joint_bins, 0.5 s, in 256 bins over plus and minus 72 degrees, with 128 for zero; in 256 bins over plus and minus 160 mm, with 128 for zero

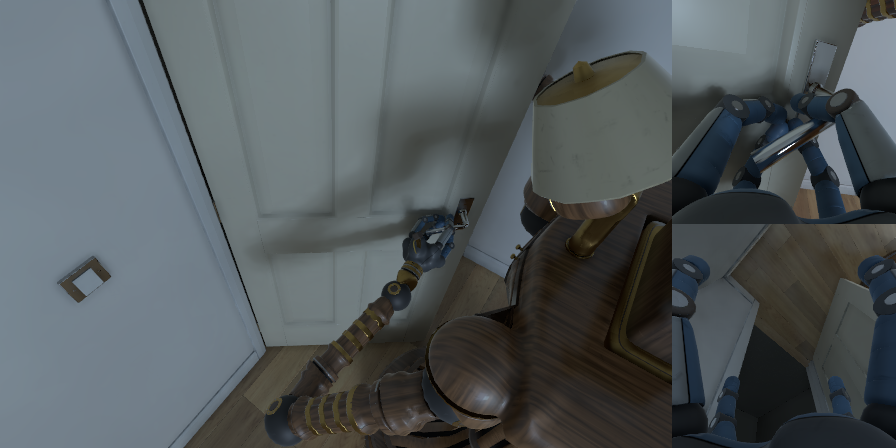R joints 87 88 -85 82 -92 98 83, 544 -756 954, -5 2 -100, -5 100 2, 195, tips 0 -110 179, 109 0 179, 0 109 179, -109 0 179. L joints 41 49 -120 134 143 12 43, 320 -265 990, 3 -99 14, -56 9 82, 17, tips 0 24 180, 9 0 171, -6 -12 173, -18 0 177. Torso joints 238. Camera 132 536 1943, 36 -50 -79, -80 -59 0

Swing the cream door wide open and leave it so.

128 128 128 128 128 128 128 255 128 128 128 128 128 128 128 128 128 128 128 128 147 129 117 133 124 107 129 0 128 126 126 124 128 126 128 132 126 132 127 126 128
